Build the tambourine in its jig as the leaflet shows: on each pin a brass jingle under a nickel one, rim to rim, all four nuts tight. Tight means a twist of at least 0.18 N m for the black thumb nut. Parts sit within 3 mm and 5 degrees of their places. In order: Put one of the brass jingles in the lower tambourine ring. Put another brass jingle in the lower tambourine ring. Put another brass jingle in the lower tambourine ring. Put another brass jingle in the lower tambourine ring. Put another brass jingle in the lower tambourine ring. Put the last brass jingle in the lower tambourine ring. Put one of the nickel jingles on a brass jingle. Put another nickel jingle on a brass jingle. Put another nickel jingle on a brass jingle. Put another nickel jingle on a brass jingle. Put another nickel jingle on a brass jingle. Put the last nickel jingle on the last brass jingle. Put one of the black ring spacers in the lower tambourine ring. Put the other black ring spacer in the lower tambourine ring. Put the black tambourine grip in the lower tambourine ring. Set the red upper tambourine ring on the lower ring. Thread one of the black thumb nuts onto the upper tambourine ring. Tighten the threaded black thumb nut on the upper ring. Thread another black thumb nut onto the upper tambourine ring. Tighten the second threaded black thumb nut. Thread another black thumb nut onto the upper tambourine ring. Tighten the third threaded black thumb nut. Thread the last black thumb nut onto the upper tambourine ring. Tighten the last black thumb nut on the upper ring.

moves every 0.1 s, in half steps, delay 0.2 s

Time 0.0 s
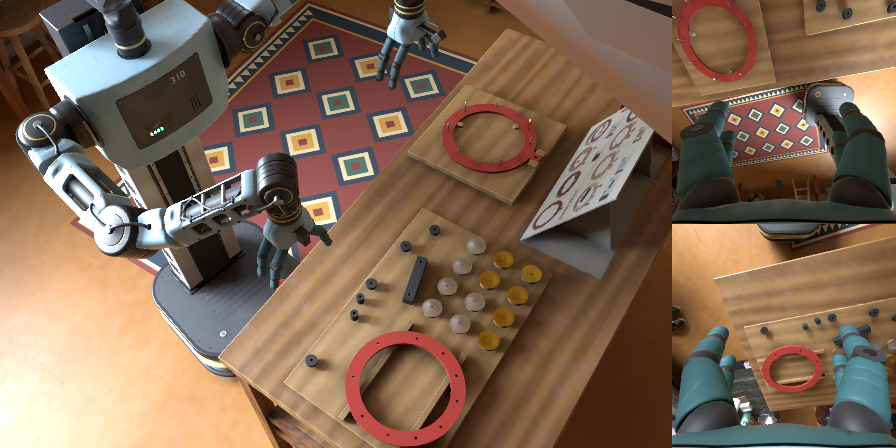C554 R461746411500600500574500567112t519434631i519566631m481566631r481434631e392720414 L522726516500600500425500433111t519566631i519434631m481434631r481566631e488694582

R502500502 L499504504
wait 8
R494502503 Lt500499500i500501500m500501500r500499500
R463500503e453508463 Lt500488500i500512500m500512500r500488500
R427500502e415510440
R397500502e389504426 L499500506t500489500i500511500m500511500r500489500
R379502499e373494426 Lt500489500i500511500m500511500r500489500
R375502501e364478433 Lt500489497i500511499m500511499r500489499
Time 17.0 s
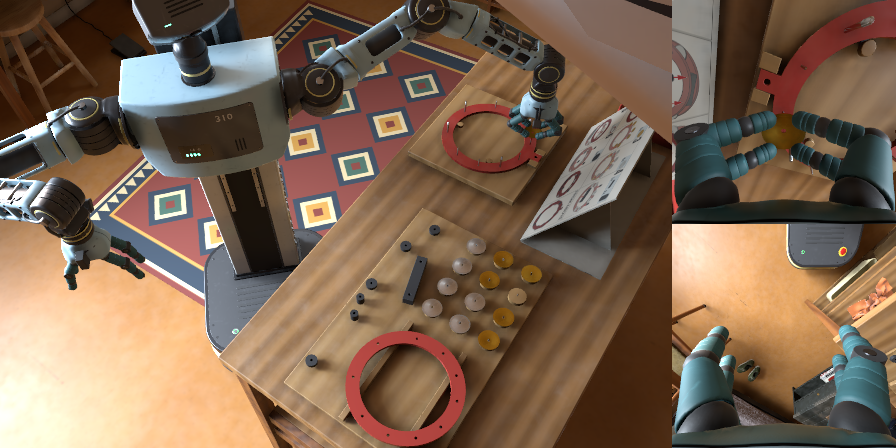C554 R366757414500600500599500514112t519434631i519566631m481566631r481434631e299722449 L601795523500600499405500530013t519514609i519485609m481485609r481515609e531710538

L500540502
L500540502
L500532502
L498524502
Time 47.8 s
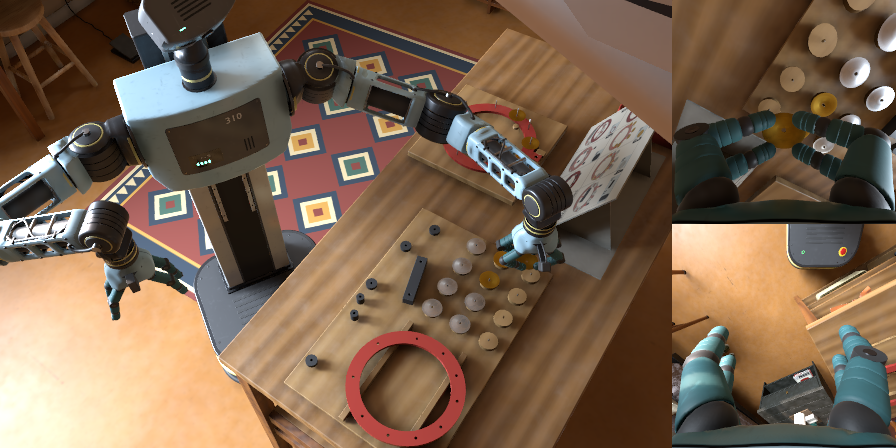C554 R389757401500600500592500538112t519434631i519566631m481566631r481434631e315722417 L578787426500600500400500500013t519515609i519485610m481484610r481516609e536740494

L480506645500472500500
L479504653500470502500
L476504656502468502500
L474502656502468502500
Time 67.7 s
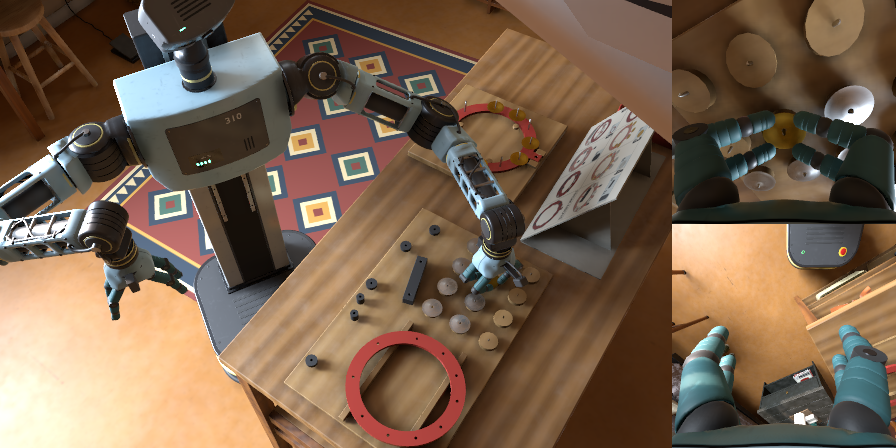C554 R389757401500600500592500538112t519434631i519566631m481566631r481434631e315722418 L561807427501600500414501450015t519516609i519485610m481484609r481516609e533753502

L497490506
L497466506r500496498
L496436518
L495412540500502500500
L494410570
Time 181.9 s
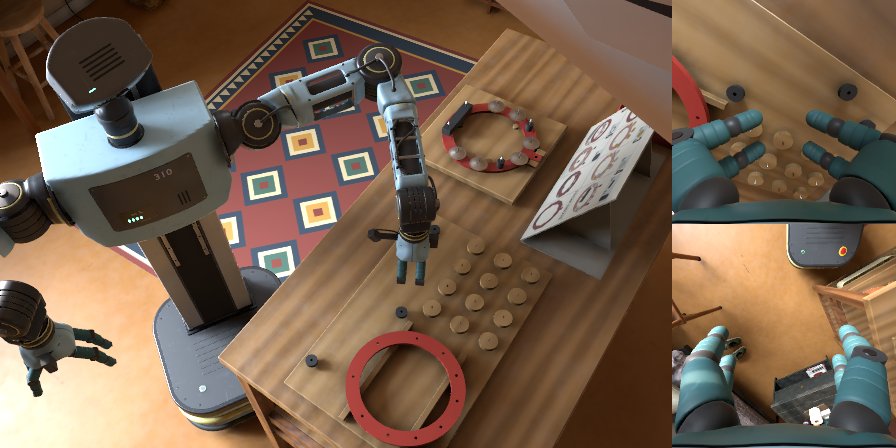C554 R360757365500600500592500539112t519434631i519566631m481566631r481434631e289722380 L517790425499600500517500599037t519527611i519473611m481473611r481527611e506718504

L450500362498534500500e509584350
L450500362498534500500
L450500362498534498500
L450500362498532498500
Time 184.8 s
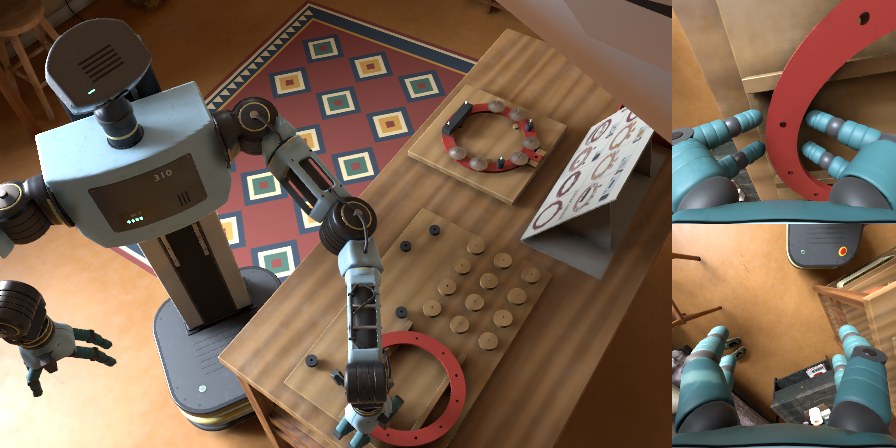C554 R360757365500600500592500539112t519434631i519566631m481566631r481434631e289722380 L491809351499600500573501568037t519527611i519473611m481473611r481527611e487747429

hold
Lt500497498i500503498r500497498
Lt500496499i500503499m500503499r500497499
Lt500495500i500505500m500504500r500496500
Lt500495500i500505500m500505500r500495500
Lt500499500i500505500m500505500r500495500
Lt500497498i500504497m500504497r500496497
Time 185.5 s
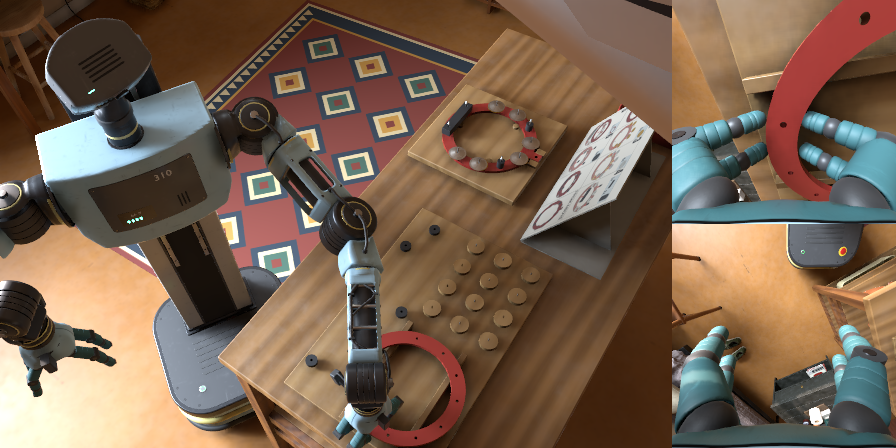C554 R360757365500600500592500539112t519434631i519566631m481566631r481434631e289722380 L491809351499600500573501568027t519521609i519478609m481478609r481523609e487747429

Lt500492494i500512492m500511492r500489492
Lt500487491i500518486m500518486r500482486
L501498506t500487491i500519486m500519486r500481486
L499482506t500488492m500518487
L501462506
L501434508
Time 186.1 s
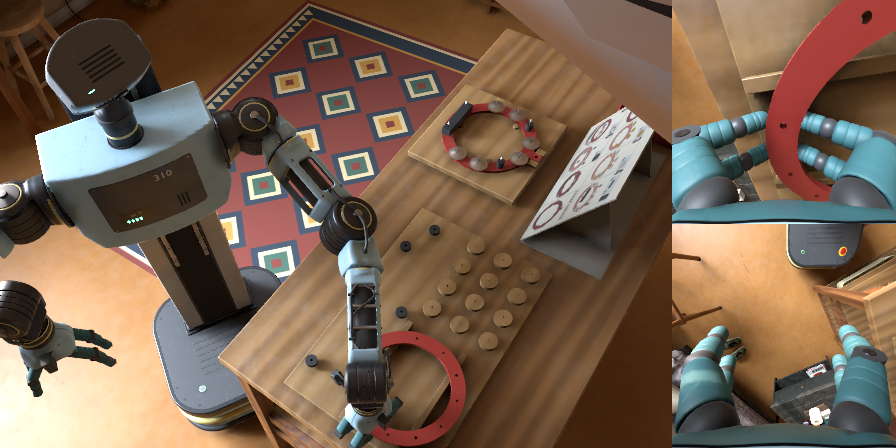C554 R360757365500600500592500539112t519434631i519566631m481566631r481434631e289722380 L491809351499600500573501568022t519519608i519481608m481481608r481520608e487747429

L506416517e513464496
L515408538
L525412566
L538432594
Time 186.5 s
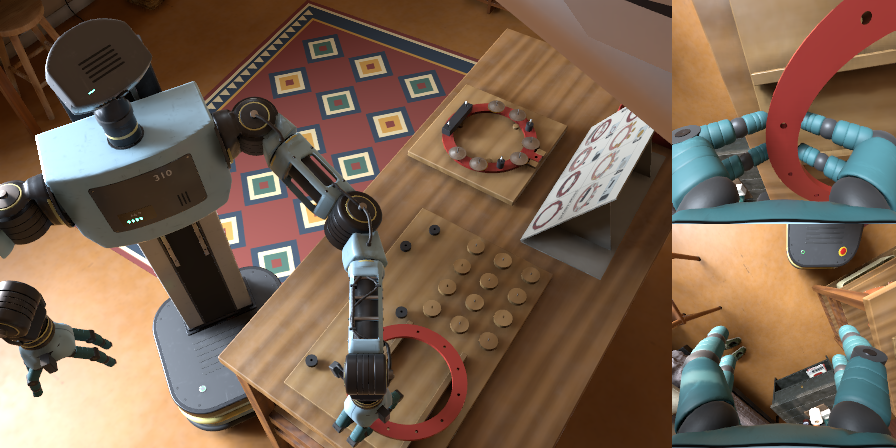C554 R360757365500600500592500539112t519434631i519566631m481566631r481434631e289722380 L492799351499600499573501568022t519519608i519481608m481481608r481520608e489744430

L545456613
L550478624
L551492628504500501500
L553496630
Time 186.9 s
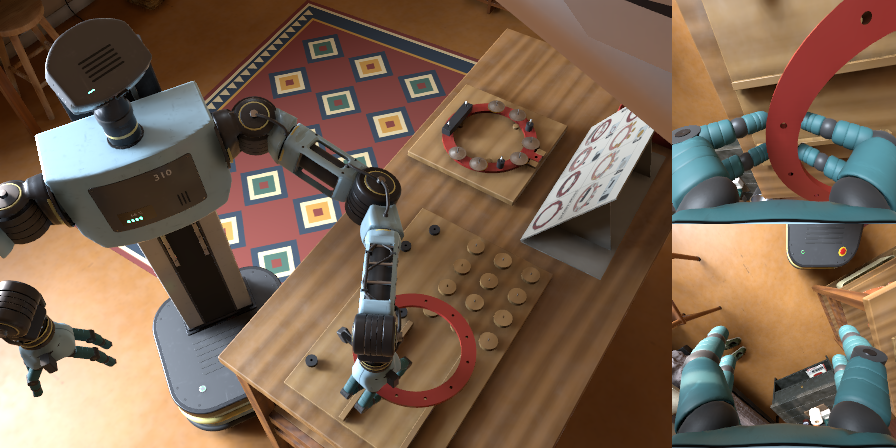C554 R360757365500600500592500539112t519434631i519566631m481566631r481434631e289722380 L497789365500600498573501568022t519519608i519481608m481481608r481520608e499741442

L553500630
L553500630
L553502630
L553502630
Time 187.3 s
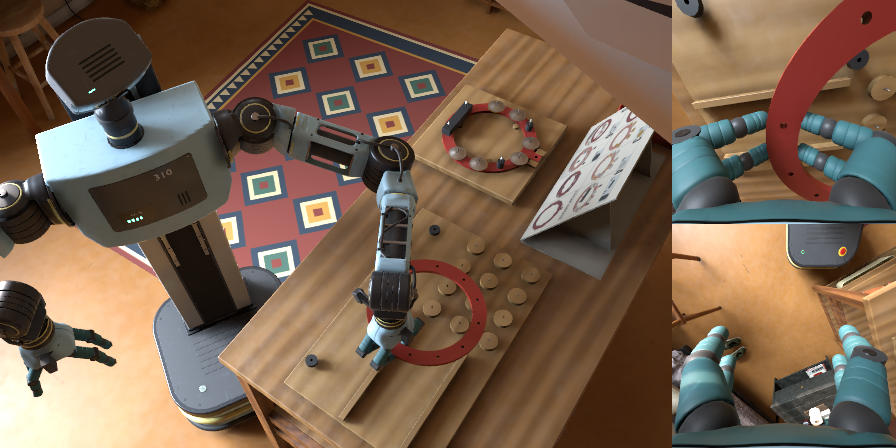C554 R360757365500600500592500539112t519434631i519566631m481566631r481434631e289722380 L505788384500600499573501568022t519519608i519481608m481481608r481520608e508741460

L553502630
L553500630
L553500630
L553500630
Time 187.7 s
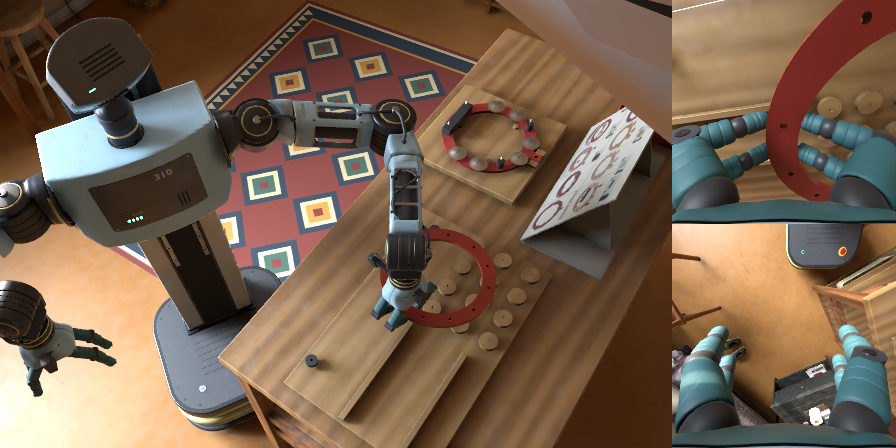C554 R360757365500600500592500539112t519434631i519566631m481566631r481434631e289722380 L513788403500600499573501568022t519519608i519481608m481481608r481520608e511735480

L553500630
L553502630502502500500
L551500630e465440576
L553500628e463446566
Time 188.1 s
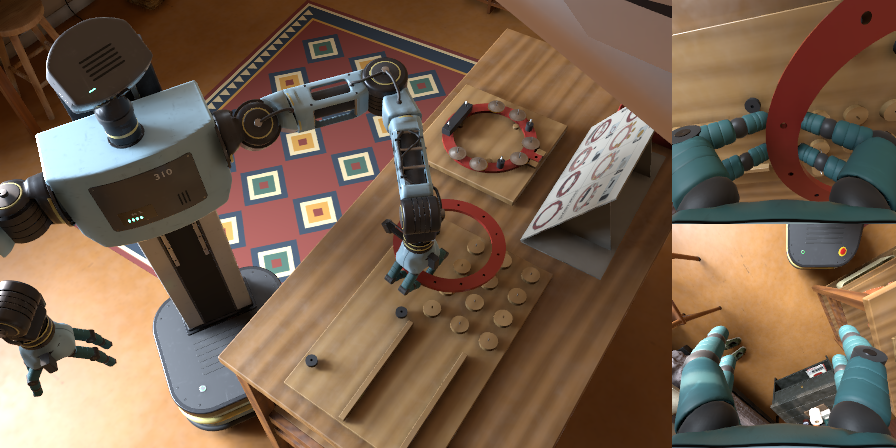C554 R360757365500600500592500539112t519434631i519566631m481566631r481434631e289722380 L521788423500600499573501568022t519519608i519481608m481481608r481520608e509723498

L551500628
L551502628
L551502628
L551500628
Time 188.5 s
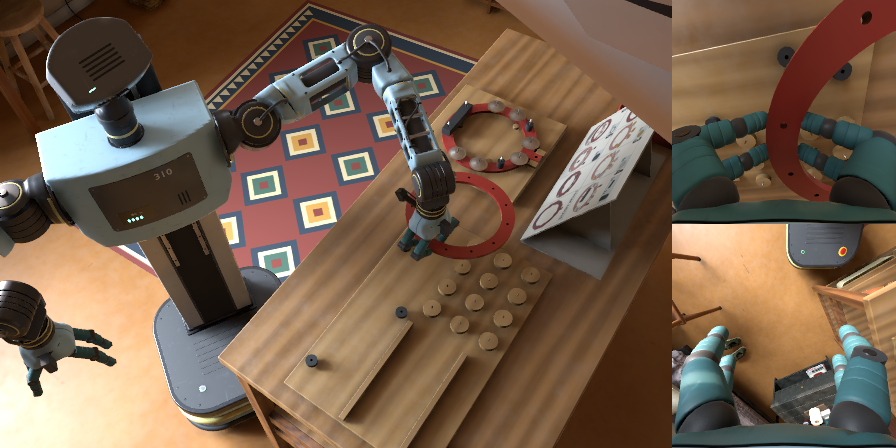C554 R360757365500600500592500539112t519434631i519566631m481566631r481434631e289722380 L529788443499600500574501568022t519519608i519481608m481481608r481520608e502712511

L553500628
L553500628502500498500
L553500628
L551500628
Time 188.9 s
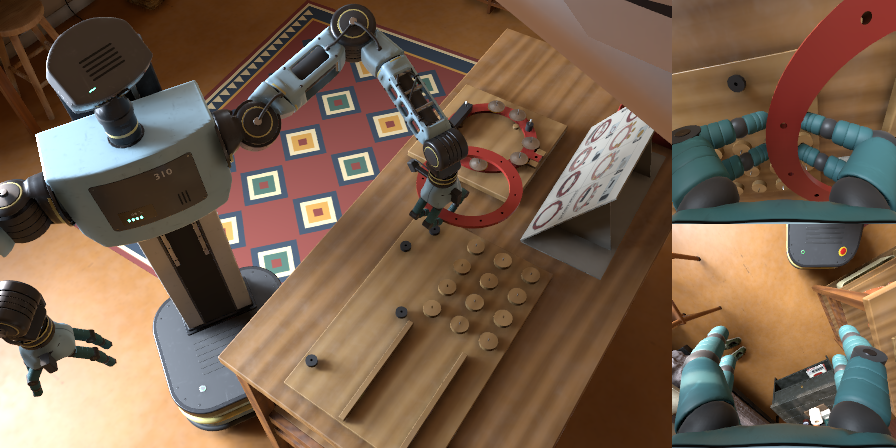C554 R360757365500600500592500539112t519434631i519566631m481566631r481434631e289722380 L536788462499600500574501568022t519519608i519481608m481481608r481520608e494705519

L551500628
L551502628
L551502628
L551504628
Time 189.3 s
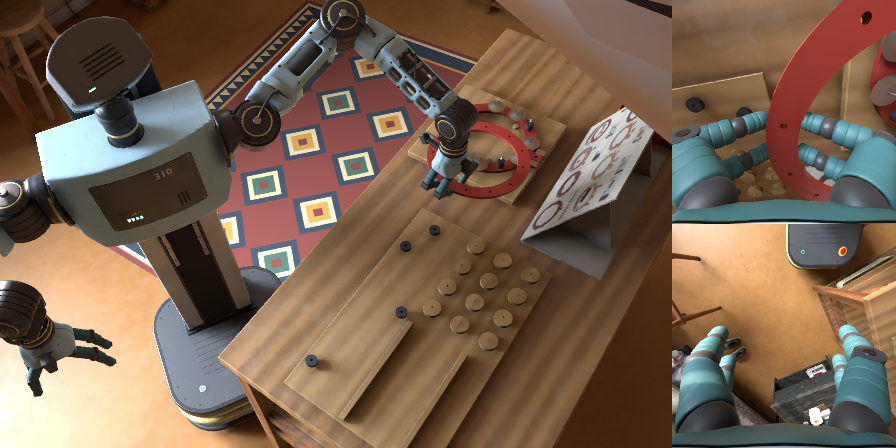C554 R360757365500600500592500539112t519434631i519566631m481566631r481434631e289722380 L544788482500600500574501567022t519519608i519481608m481481608r481520608e489703524

L551506626
L548512620
L544520607
L535530586504500499500
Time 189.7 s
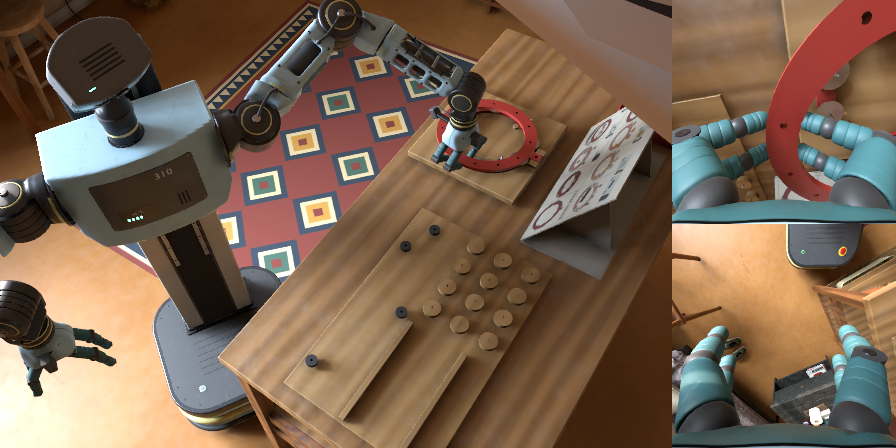C554 R360757365500600500592500539112t519434631i519566631m481566631r481434631e289722380 L552789501499600500574501567022t519519608i519481608m481481608r481520608e487704527

L526534562
L517528537
hold
L505508509
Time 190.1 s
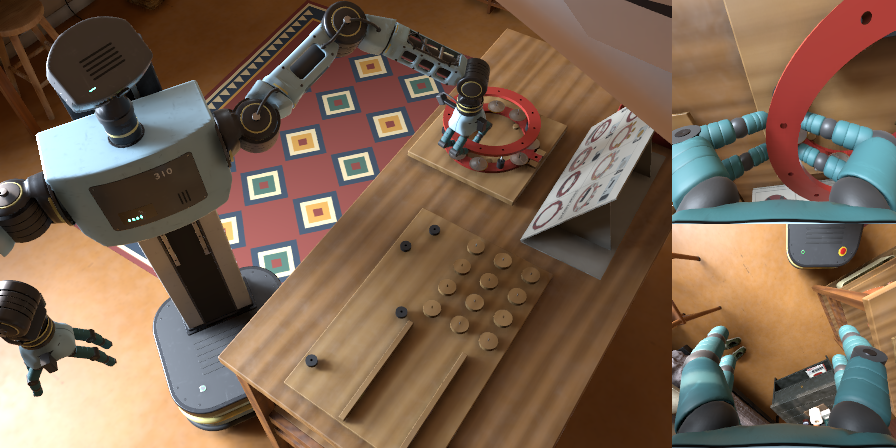C554 R360757365500600500592500539112t519434631i519566631m481566631r481434631e289722380 L557792514499600501574500567022t519519608i519481608m481481608r481520608e488708527

hold
L501504504500500498500
hold
hold
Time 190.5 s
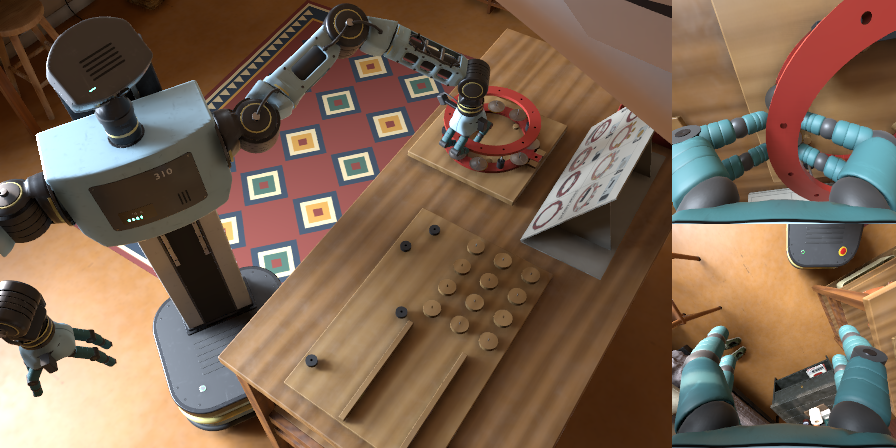C554 R360757365500600500592500539112t519434631i519566631m481566631r481434631e289722380 L558794515500600501574499567022t519519608i519481608m481481608r481520608e489709526

L502508502
L500514500
L500518500500500498500
L502518500
L502514500
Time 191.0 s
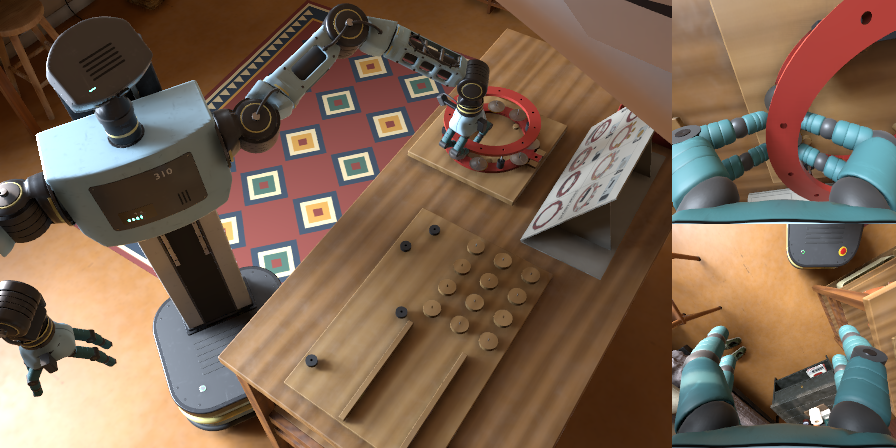C554 R360757365500600500592500539112t519434631i519566631m481566631r481434631e289722380 L558795515500600501574499567022t519519608i519481608m481481608r481520608e489709526

hold
hold
hold
hold
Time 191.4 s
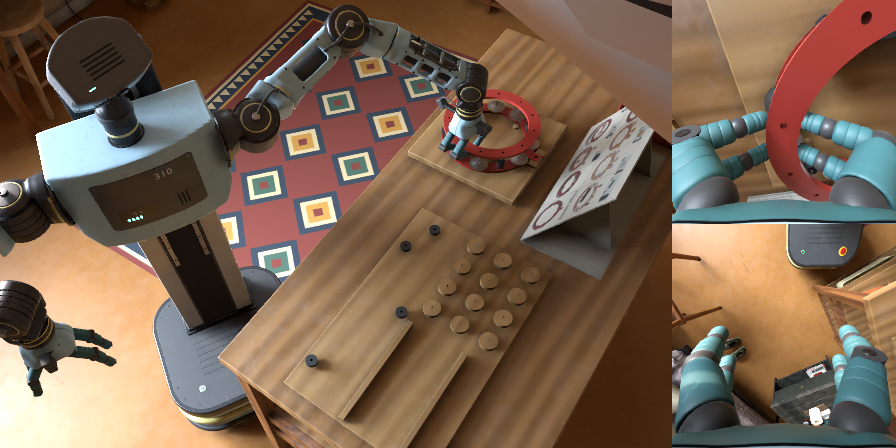C554 R360757365500600500592500539112t519434631i519566631m481566631r481434631e289722380 L558797515501600501574498567022t519519608i519481608m481481608r481520608e489710526

L501504504
L501506504502498500500
L501510504
L502514502
L502516502
L502516502
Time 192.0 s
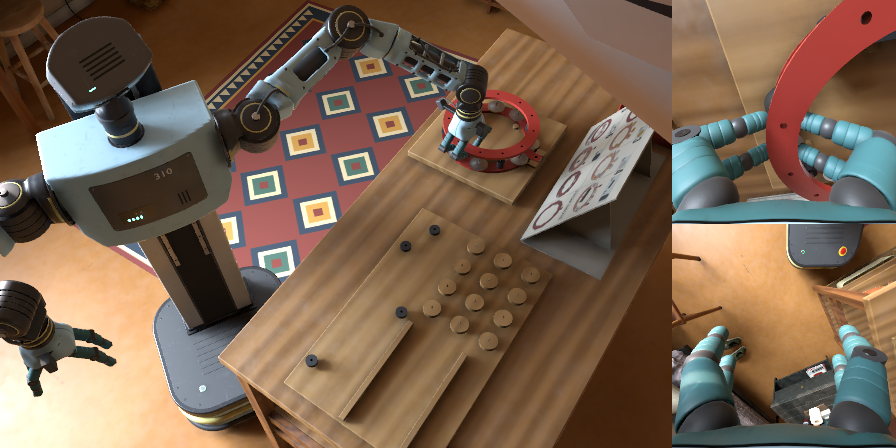C554 R360757365500600500592500539112t519434631i519566631m481566631r481434631e289722380 L558797515501600502573498568022t519519608i519481608m481481608r481520608e490710526

L501516504
L501518504
L501520504t500489493i500518486m500517488r500482486
L502520502
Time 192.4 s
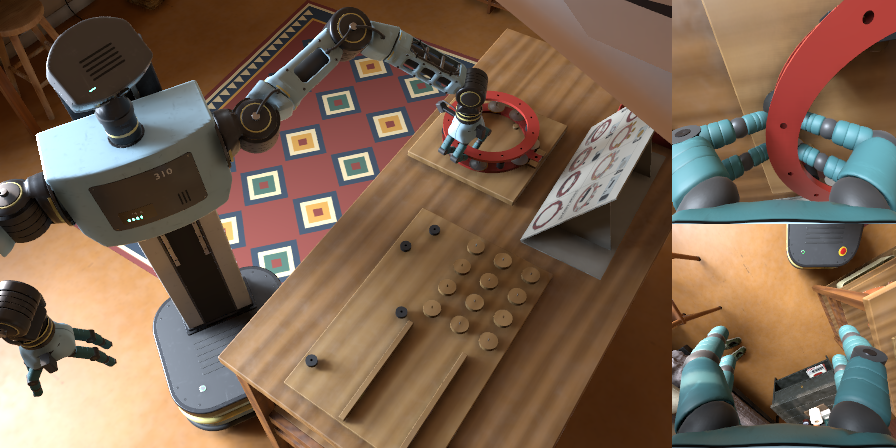C554 R360757365500600500592500539112t519434631i519566631m481566631r481434631e289722380 L558800515501600502573498568022t519519608i519481608m481481608r481519608e490711525

L502516502
hold
hold
hold
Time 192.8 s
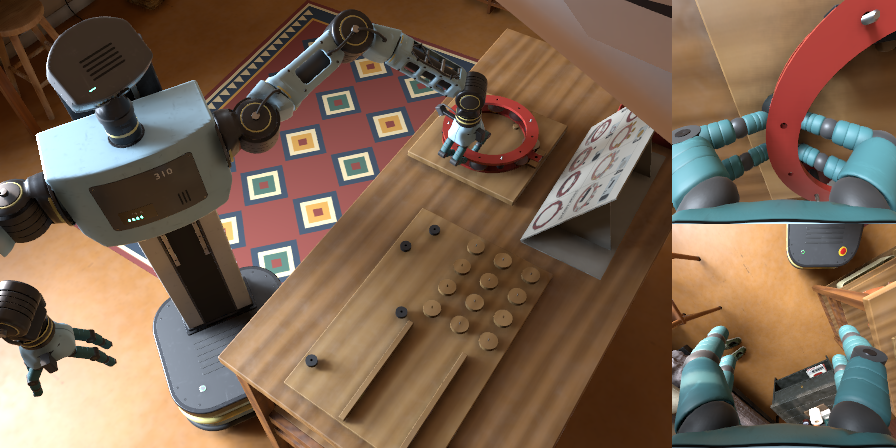C554 R360757365500600500592500539112t519434631i519566631m481566631r481434631e289722380 L558802515501600502573498568022t519519608i519481608m481481608r481520608e491712525

Lt500491495i500514490m500513491r500486490
Lt500497498i500505497m500505497r500495497
Lt500501500i500499500m500499500r500501500
Lt500503500i500497500m500497500r500503500
Lt500504501i500496501m500496501r500504501
Lt500505501i500496501m500495501r500504501
hold
Lt500502501i500498501m500498501
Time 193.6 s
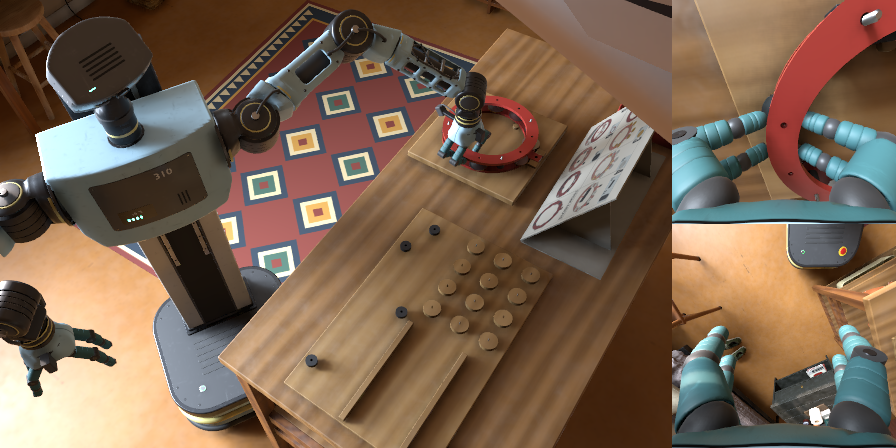C554 R360757365500600500592500539112t519434631i519566631m481566631r481434631e289722380 L558802515501600502573498568028t519522608i519478608m481478608r481523609e491712525

L502498502
L502472502498498500500
L497444495498492500500
L474430466498478500500
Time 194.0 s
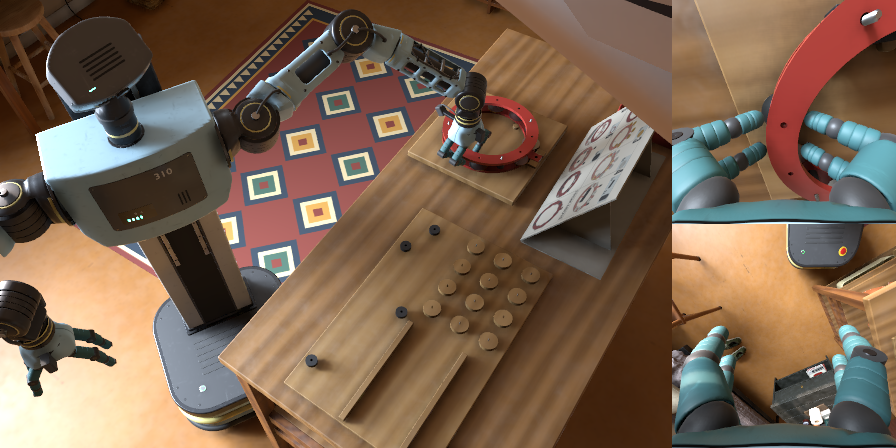C554 R360757365500600500592500539112t519434631i519566631m481566631r481434631e289722380 L558802515501600502573498568034t519526610i519475610m481475609r481525609e491712525

L450434435500464502500
L430454406500456502500
L418474390500450502500
L411490381498448502500
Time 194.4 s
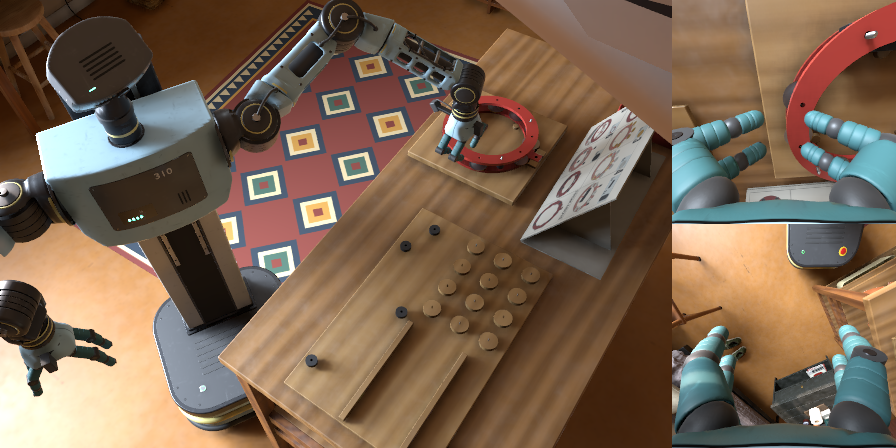C554 R360757365500600500592500539112t519434631i519566631m481566631r481434631e289722380 L553792509501600502565498576035t519526610i519475610m481475610r481525609e487706527

L408498378498448502500
L406502376496448501500
L406502378498448502500
L406504376495448503500
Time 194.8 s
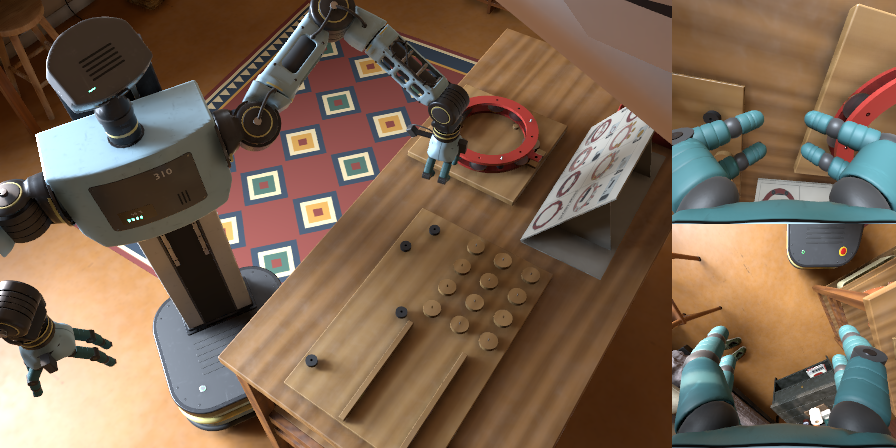C554 R360757365500600500592500538112t519434631i519566631m481566631r481434631e289722380 L540789491501600503541497591035t519526610i519475610m481475610r481525609e483699527

L408504378497448504500
L408504376496448501500e537508469
L408504378496448501500
L406502376496448501500
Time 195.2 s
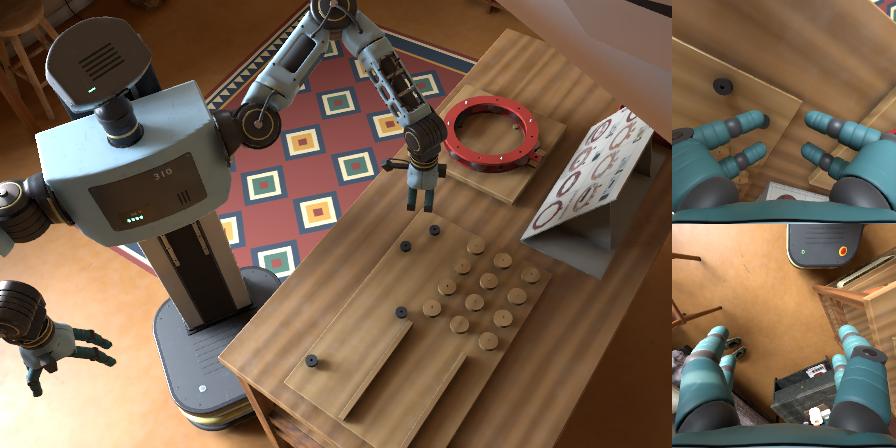C554 R360757365500600500592500538112t519434631i519566631m481566631r481434631e289722380 L526789471500600502515498599035t519526610i519475610m481475610r481525609e485695524

L406502378498448502500
L408502378498446502500
L408502378498446502500
L408502378496446501500
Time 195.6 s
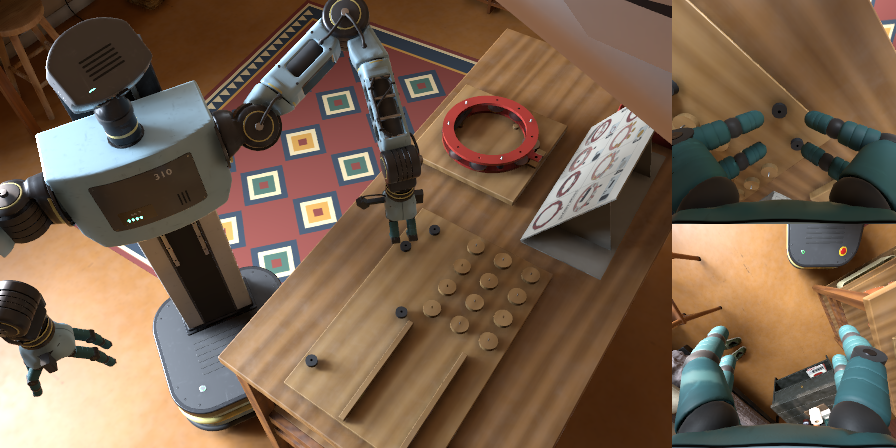C554 R360757365500600500592500538112t519434631i519566631m481566631r481434631e289722380 L511789452500600502487498599035t519526610i519475610m481475610r481525609e492698518

L408502378496448499500
L408502378496448499500
L408502378496448499500
L408500378496446499500e536674356
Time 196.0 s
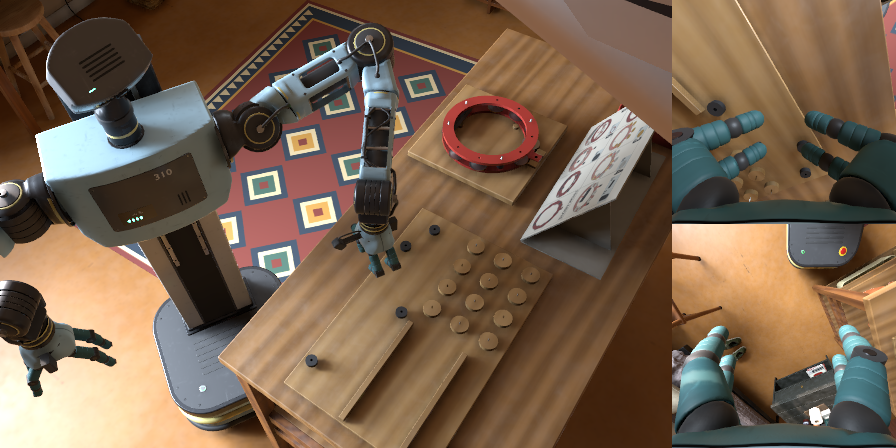C554 R360757365500600500592500539112t519434631i519566631m481566631r481434631e289722380 L497789432500600501460499591035t519526610i519475610m481475610r481525609e503709508

L409502381496446499500e513664344
L408504380498448500500e491644331
L408512380498448500500
L411530385498448498500
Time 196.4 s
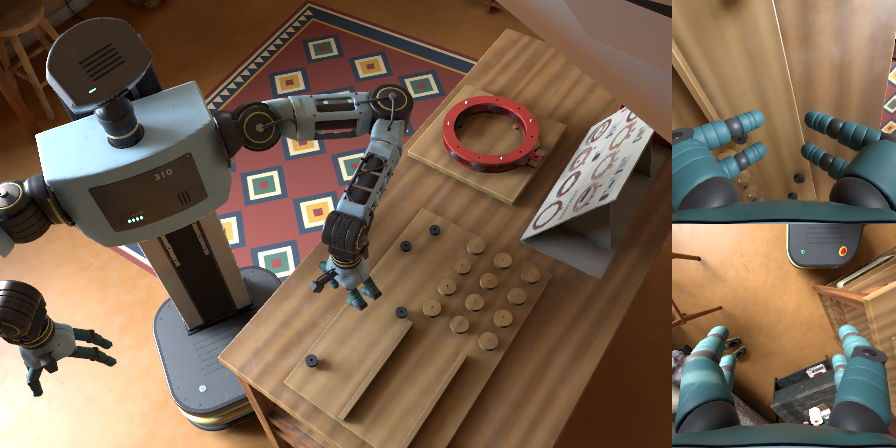C554 R360757365500600500592500539112t519434631i519566631m481566631r481434631e289722380 L483790413499600500435500576035t519526610i519475610m481475610r481525609e510733489

L418548394498450498500
L437568419498454498500
L455578447496462499500
L477564475496474499500
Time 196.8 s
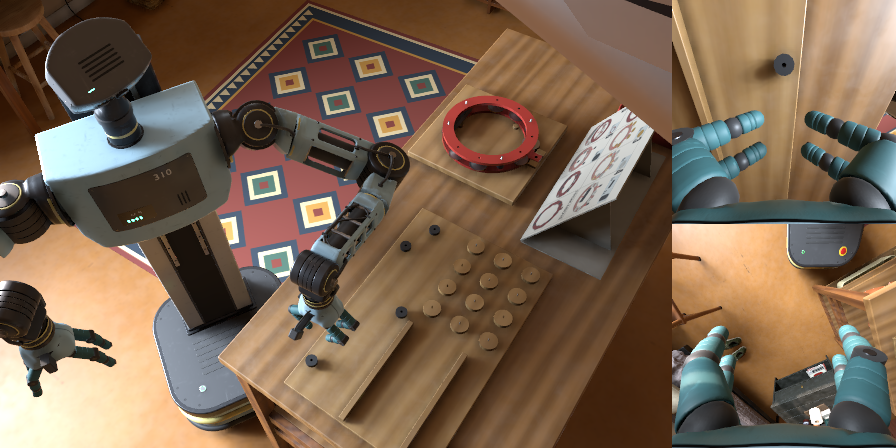C554 R360757365500600500592500538112t519434631i519566631m481566631r481434631e289722380 L470794394500600501417500555035t519526610i519475610m481475610r481525609e505750466

hold
hold
hold
hold
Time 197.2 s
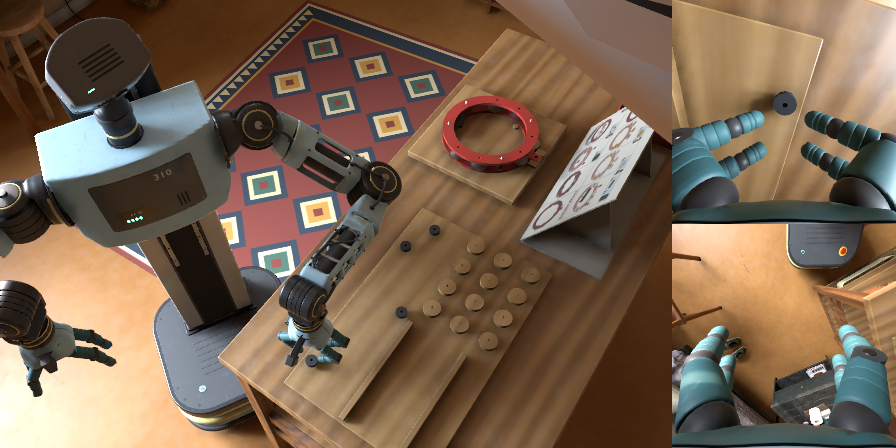C554 R360757365500600500592500539112t519434631i519566631m481566631r481434631e289722380 L465803389500600500410500543035t519526610i519475610m481475610r481525609e501757459

L502502502
L500502502500498500500
L495508503500486500500
L491514505500474500500
L491518505500464500500
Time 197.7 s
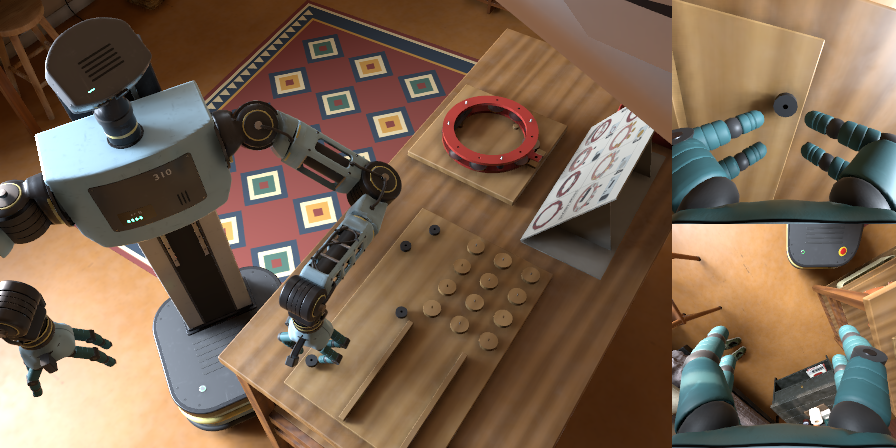C554 R360757365500600500592500539112t519434631i519566631m481566631r481434631e289722380 L465803389500600499410501543035t519526610i519475610m481475610r481525609e500757459

L495522503500462500500
L499526504500470500500
L499530504
L501528504
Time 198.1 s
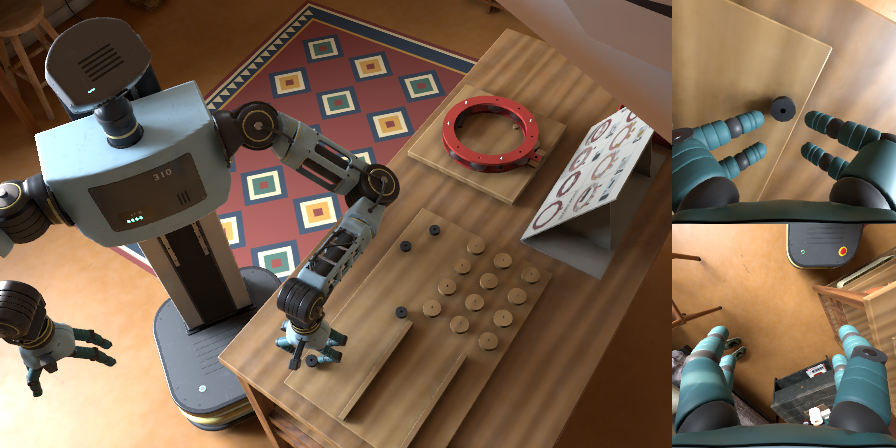C554 R360757365500600500592500539112t519434631i519566631m481566631r481434631e289722380 L464806389501600500404501528035t519526610i519475610m481475610r481525609e499759459

L502522502
hold
L500506502
hold
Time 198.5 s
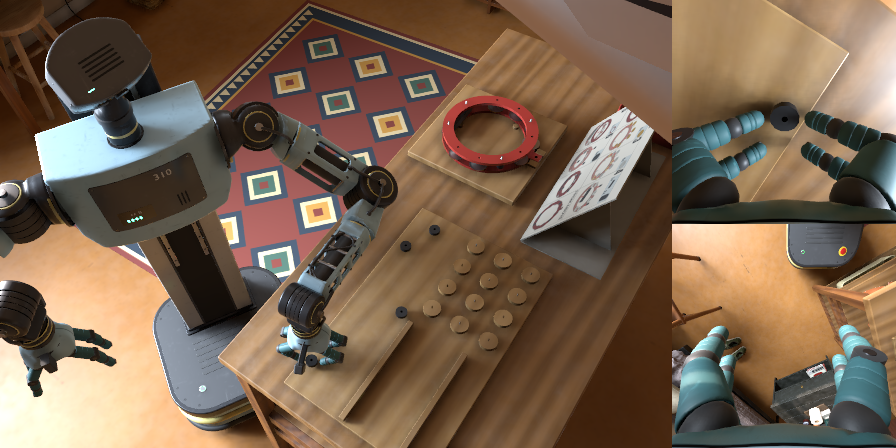C554 R360757365500600500592500539112t519434631i519566631m481566631r481434631e289722380 L464810389501600500402501520035t519526610i519475610m481475610r481525609e498761459

hold
Lt500496500i500504500m500504500r500495500
hold
Lt500496500i500504500m500504500
Lt500495500i500506500m500505500r500495500
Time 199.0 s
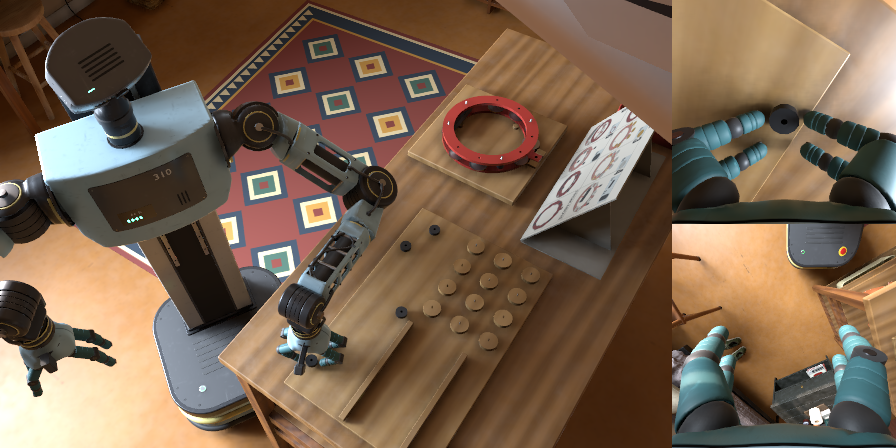C554 R360757365500600500592500539112t519434631i519566631m481566631r481434631e289722380 L464810389500600500402500521031t519523609i519476610m481476610r481523610e498761460

Lt500498499i500503499m500503499r500497499
Lt500496498i500506497m500506497r500494497
Lt500496497i500507496m500507496r500493496
hold
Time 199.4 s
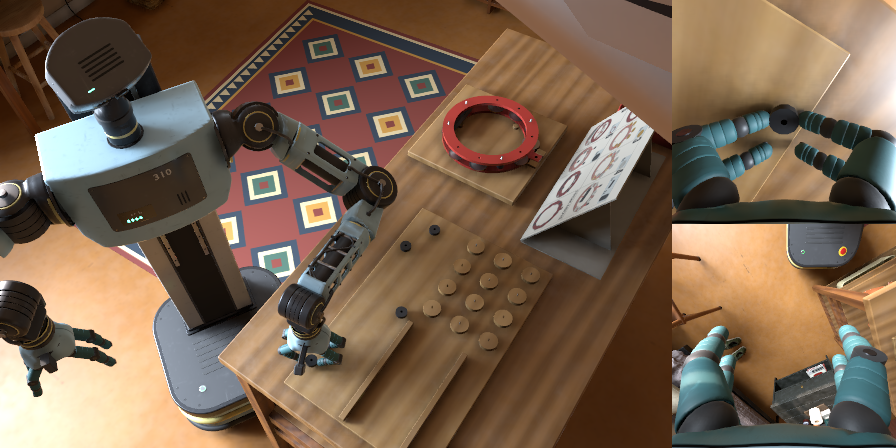C554 R360757365500600500592500539112t519434631i519566631m481566631r481434631e289722380 L464810389501600500402501521022t519519609i519481609m481481609r481518609e498761459

L501486504t500495498i500507497m500504498r500496498
L501462504
L502430502i500506497m500501500r500499500
L502402502t500497499m500499501r500501501e509470467
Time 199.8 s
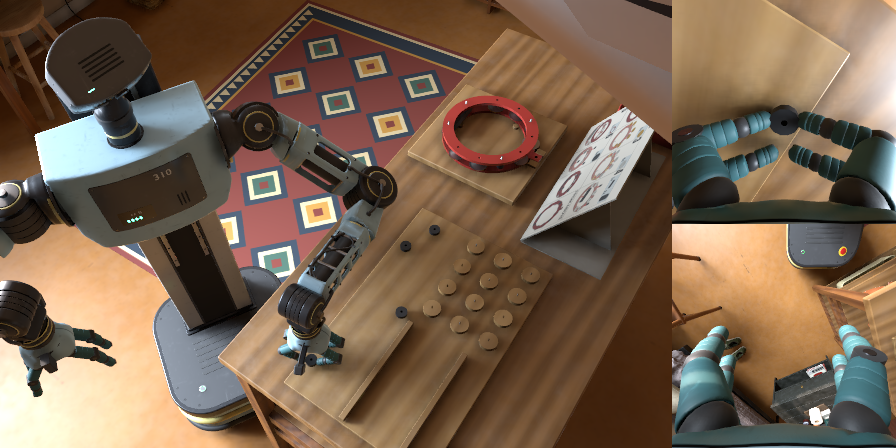C554 R360757365500600500592500539112t519434631i519566631m481566631r481434631e289722380 L464809389501600500402501521020t519518608i519482609m481487606r481512606e498761459

L502392502i500505497r500502501e515452462
L502396502t500498499i500504498m500497502r500503502e520438460
L501420504i500503499m500497502r500503502e517442466
L501450504t500498500
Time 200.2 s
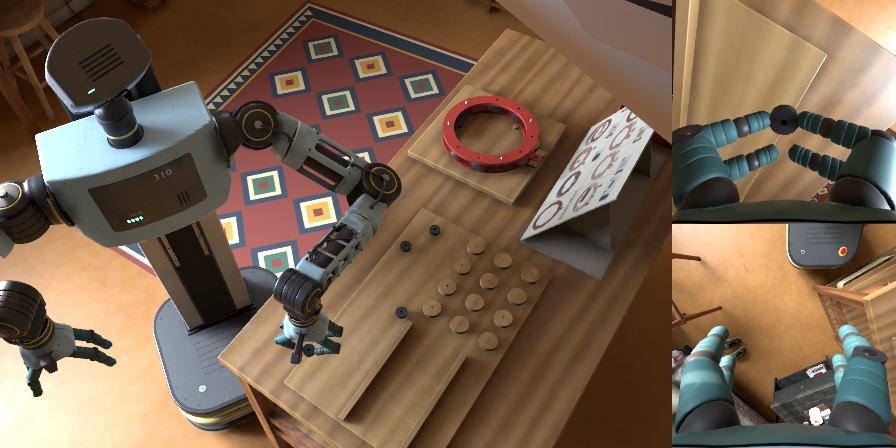C554 R360757365500600500592500539112t519434631i519566631m481566631r481434631e289722380 L464795389501600499402501521020t519518609i519482609m481487606r481513606e500757457

hold
Lt500498499
Li500503498
hold
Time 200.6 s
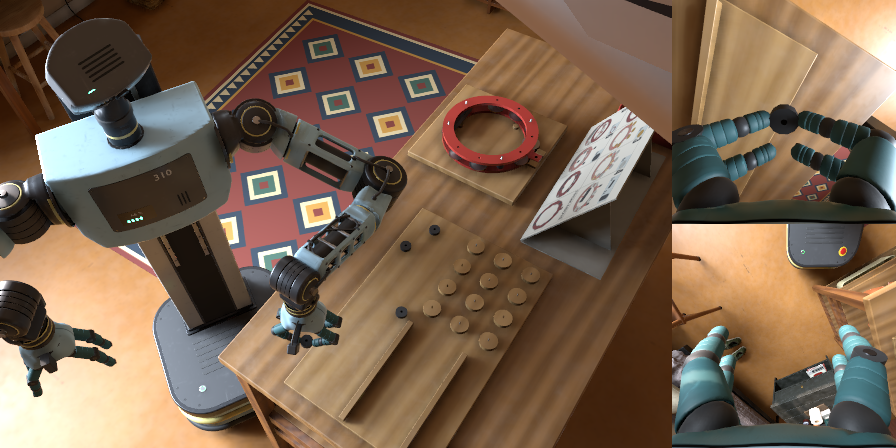C554 R360757365500600500592500539112t519434631i519566631m481566631r481434631e289722380 L464787389501600499402501521021t519519610i519481610m481484608r481515608e503749455

Lm500499500
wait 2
L500498502i500504498m500501500
Lr500499500
Lm500501499r500499499
hold
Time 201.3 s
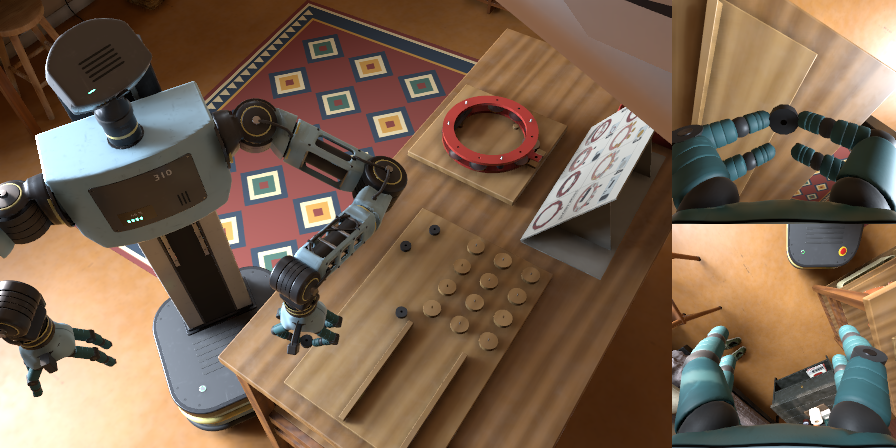C554 R360757365500600500592500539112t519434631i519566631m481566631r481434631e289722380 L464787389501600500402501521021t519518609i519481609m481484608r481515608e503749455

hold
Lr500501500 B496501502
B485503508
B470506516
B456509523
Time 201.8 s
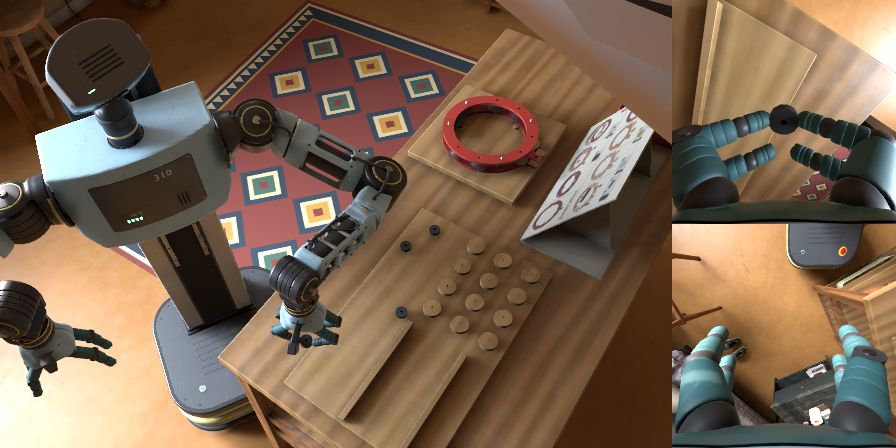C554 R360757365500600500592500539112t519434631i519566631m481566631r481434631e289722380 L464787389501600500402501520021t519518609i519481609m481485607r481514607e503749455

Li500505497r500499500 B446511527
B443512529
Lt500497499 B445512529
B454510523
